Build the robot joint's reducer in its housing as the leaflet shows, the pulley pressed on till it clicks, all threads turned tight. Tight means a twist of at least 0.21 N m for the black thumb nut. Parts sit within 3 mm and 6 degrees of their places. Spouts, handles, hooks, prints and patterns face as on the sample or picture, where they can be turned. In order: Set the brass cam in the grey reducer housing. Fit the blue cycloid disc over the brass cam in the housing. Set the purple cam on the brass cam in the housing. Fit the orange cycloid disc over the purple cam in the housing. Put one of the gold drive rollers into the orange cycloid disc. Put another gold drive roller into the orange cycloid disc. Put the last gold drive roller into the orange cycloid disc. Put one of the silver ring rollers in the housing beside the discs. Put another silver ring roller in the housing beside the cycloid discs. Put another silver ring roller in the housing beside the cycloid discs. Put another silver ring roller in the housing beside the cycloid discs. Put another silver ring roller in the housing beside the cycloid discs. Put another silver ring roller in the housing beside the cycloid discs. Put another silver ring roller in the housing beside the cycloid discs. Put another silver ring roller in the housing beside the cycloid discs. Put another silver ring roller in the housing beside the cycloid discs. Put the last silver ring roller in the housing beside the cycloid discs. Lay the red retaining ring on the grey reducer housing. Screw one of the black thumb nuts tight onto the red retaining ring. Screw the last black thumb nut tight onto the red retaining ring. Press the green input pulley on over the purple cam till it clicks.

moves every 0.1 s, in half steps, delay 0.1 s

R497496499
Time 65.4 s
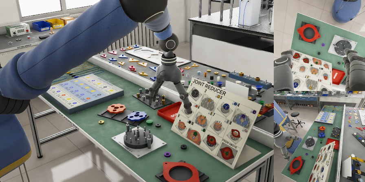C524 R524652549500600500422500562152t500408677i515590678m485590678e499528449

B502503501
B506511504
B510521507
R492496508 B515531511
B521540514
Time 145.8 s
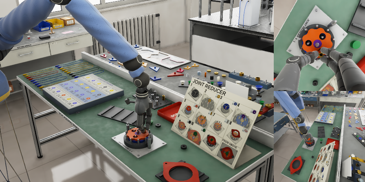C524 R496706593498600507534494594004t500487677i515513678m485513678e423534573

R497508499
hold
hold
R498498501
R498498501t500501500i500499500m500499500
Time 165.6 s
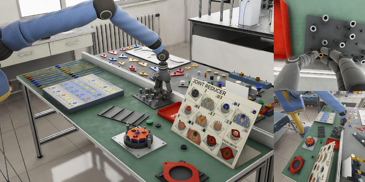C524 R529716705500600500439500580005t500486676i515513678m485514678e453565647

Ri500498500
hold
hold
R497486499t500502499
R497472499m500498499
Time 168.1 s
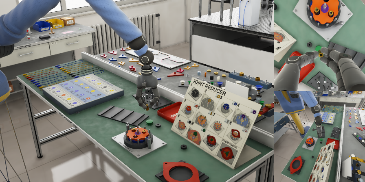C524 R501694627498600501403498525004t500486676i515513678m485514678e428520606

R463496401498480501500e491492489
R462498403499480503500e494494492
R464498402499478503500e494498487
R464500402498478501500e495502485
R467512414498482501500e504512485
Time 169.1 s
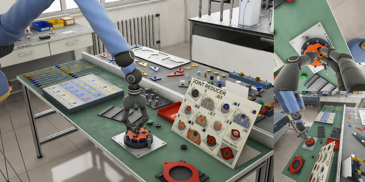C524 R486702587497600500400497496004t500486676i515513678m485514678e426520599

hold
R496496500
hold
hold
hold
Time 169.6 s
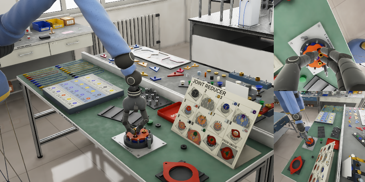C524 R486703586497600500400497496004t500486676i515513678m485514678e426521599

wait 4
R500496500
hold
hold
R500502500499500503500
R501506502
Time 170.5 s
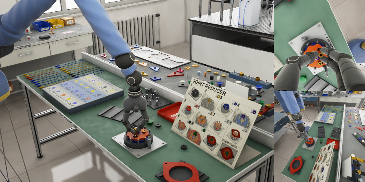C524 R486703587497600500400497496004t500486676i515513678m485514678e426521599

R501510502499500503500
R499508498
R499510498
R497512499
R497514499
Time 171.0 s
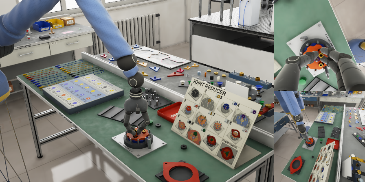C524 R487706587495600499400494496004t500487676i515512678m485513677e429524600

R497512499499500498500
R497504499
hold
hold
hold
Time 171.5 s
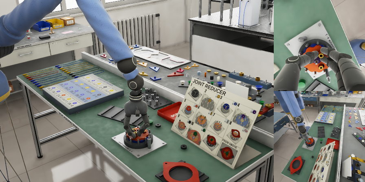C524 R487708587495600498400495496004t500487676i515512678m485513677e429525599

Rm500499500
Rt500499500i500501500m500501500
Rt500496500i500504500m500503500
Rt500494501i500506500m500505500
hold
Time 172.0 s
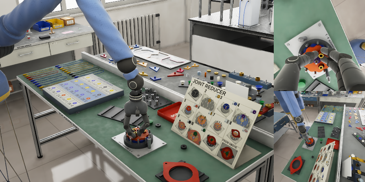C524 R487708587495600498400495496008t500484676i515514678m485515678e429525599

R497496499
hold
hold
R497478499
R498458501
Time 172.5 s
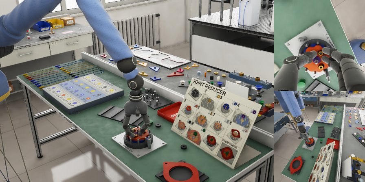C524 R487707587495600498400495496015t500481677i515518678m485519678e429524600

R500444511500502500500
R504440524500504500500
R514456553502504499500
R523476582502504499500
R527490595500506500500
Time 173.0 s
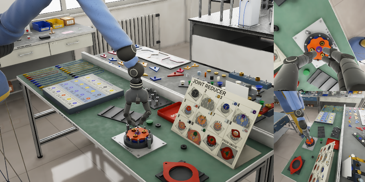C524 R489695595496600499400496499015t500481677i515518678m485519678e424517602

R528496599499506498500
R527498602501506497500e526524528
R527496600501506497500e526526530
R527496600501506497500e527528527
R528496599501506497500e529530526
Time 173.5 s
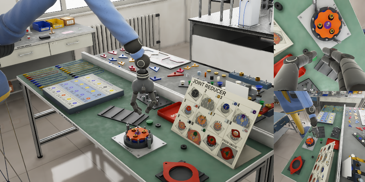C524 R498695625497600499400497505015t500481677i515518678m485519678e429520611

R528498599502506499500e530532528
R526498598502506499500e531534530
R526498598501506497500e530534533
R528496599501506497500e530536537
R527496600501506497500e529538540
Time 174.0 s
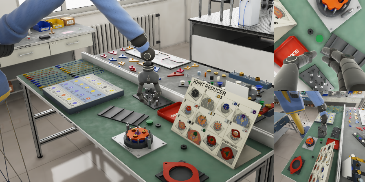C524 R507695653498600499401498511015t500481677i515518678m485519678e435526621

R528496597501506497500e527538543
R528496597501504497500e527540547
R526498598501504497500e529542551
R523508592501506497500e529546551
R521520578501506497500e529552551
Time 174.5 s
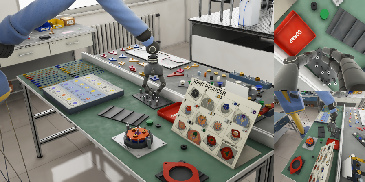C524 R515696680499600499401500516015t500481677i515518678m485519678e441534634

R514536557e529558542
R509546535e528558529
R503546516e523550518
R500536504e517540510
R496516500e512528503
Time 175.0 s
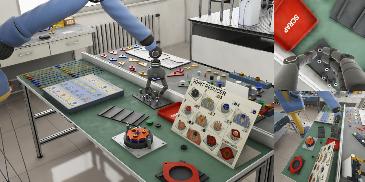C524 R518708689500600499402500518015t500481677i515518678m485519678e446544641

R496502500502500499500e507518501
Re506514504
hold
hold
hold
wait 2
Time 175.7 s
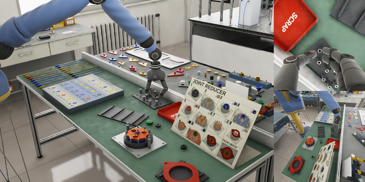C524 R517709689500600500402500518015t500481677i515518678m485519678e446545641

hold
R498508496
R502522495
R502528495
R499528498t500505500i500496500m500497500
R497516499i500495500m500496500
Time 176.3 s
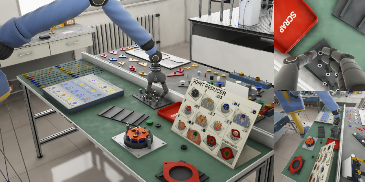C524 R518714688500600500402500518015t500481677i515518678m485519678e448550642

R497504499i500495500m500496500
Rt500502500m500496500
Rt500503499i500498499m500499500
hold
Rt500504498i500498499m500499499
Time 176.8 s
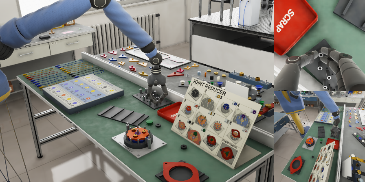C524 R518716688500600500402500518005t500486677i515513678m485514678e449551642

Rt500503499m500498499
hold
hold
hold
hold
R497484499
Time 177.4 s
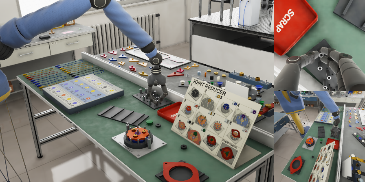C524 R518716688500600500402500518004t500487676i515513677m485514678e449551642

R497470499
R496452500
R496436495
R494420481500496500500e481456491
R489418461501494502500e477452482
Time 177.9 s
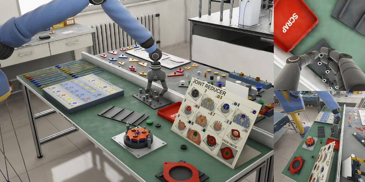C524 R518707688500600500402500517004t500487676i515513677m485514678e446544639

R486436434501494502500
R483464407498494501500
R482484394498494501500
R478494391499496503500
R477498392499496503500e490490457
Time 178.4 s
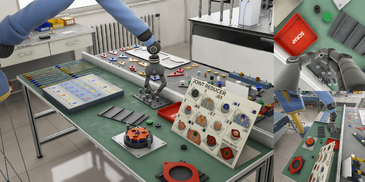C524 R514694666500600500401500511004t500487676i515513677m485514678e438530624

R478496391498494501500e488488464
R479494393500494500500e488490464
R479494393501494502500
R478496390499494503500
R478498391498494501500
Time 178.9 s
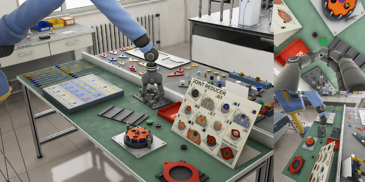C524 R509694636498600501400498506004t500487676i515513677m485514678e432524612

R478498391498494501500
R478496391498494501500
R477494394498494501500e496502476
R478496391498494501500e497504477
R480496395501496502500e499510474
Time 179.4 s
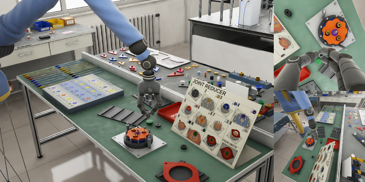C524 R503694607498600500400498500004t500487676i515513677m485514678e427520604

R479502398501496502500
R481512408498496501500
R484526424498496501500
R490534452
R494534481
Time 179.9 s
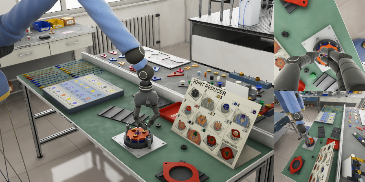C524 R499699583496600500400496497004t500487676i515513677m485514678e428524598

R497520497
R497504499
hold
hold
hold
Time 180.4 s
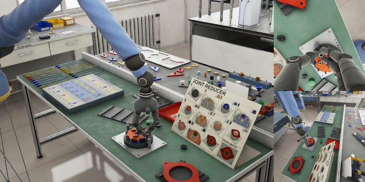C524 R499703582496600500400496497004t500487676i515513677m485514678e429526597

hold
hold
R498502501499500498500
R500506500
R500508500
R500508500
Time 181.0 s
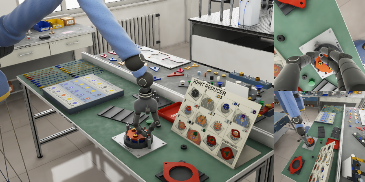C524 R499704582497600499400497497004t500487676i515513677m485514678e430527597

R497510499
R497512499
R497512499
R497512499
R498506501
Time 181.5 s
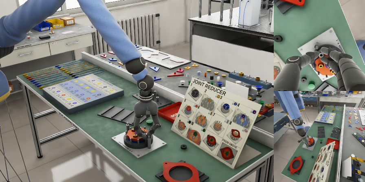C524 R499708582497600499400497497004t500487676i515513677m485514678e431530597

R498500501
hold
hold
Rt500501500i500499500
R497496499t500501500i500499500m500500501
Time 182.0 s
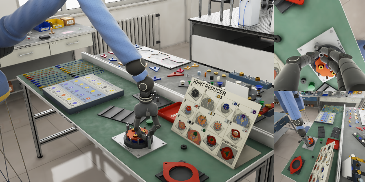C524 R499709582497600499400497497004t500487676i515513677m485514678e432531597

Rt500498500i500502500m500502500
Rt500497500i500503500m500503500
Rt500496500i500504500m500504500
Rm500503500
Rt500497500i500502500m500501500
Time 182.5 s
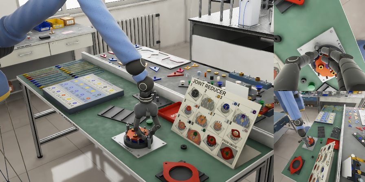C524 R499709582497600499400497497012t500483676i515516678m485518678e432530597

Rt500497500i500502500
hold
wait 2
R497478499
R498456501
R498440510500502500500
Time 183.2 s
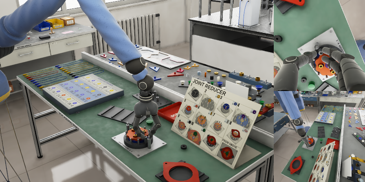C524 R499705582497600499400497497015t500480677i515518678m485518678e430527597

R498440525500506500500
R502454558500508500500
R506474587500510500500
R508490602500512500500
R506498607500512500500
